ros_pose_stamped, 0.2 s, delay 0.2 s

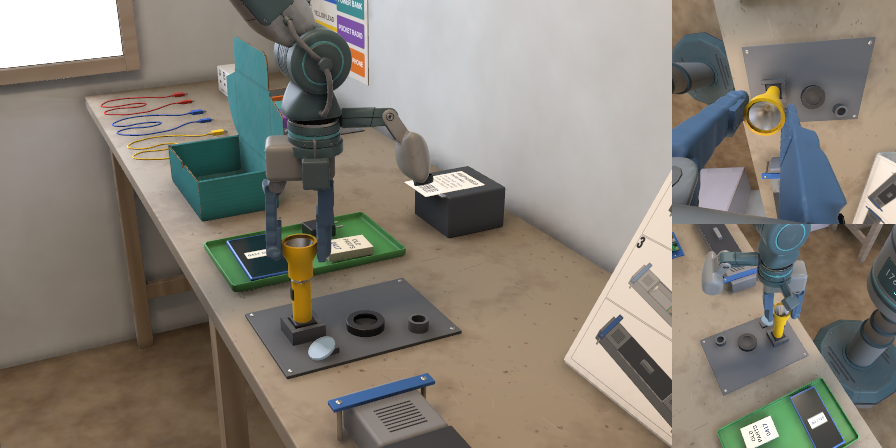R 585 -37 130, -1 1 -100, 93 -38 -1, 44. Camera 209 -918 590, 38 83 -41, 90 -43 -2
pose: {position: {x: 0.5851, y: -0.0370, z: 0.1299}, orientation: {x: -0.830, y: -0.557, z: 0.000, w: 0.006}}
gripper: {position: 0.0439}

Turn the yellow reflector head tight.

pose: {position: {x: 0.5699, y: -0.0493, z: 0.1297}, orientation: {x: -0.992, y: -0.125, z: 0.002, w: 0.000}}
gripper: {position: 0.0391}
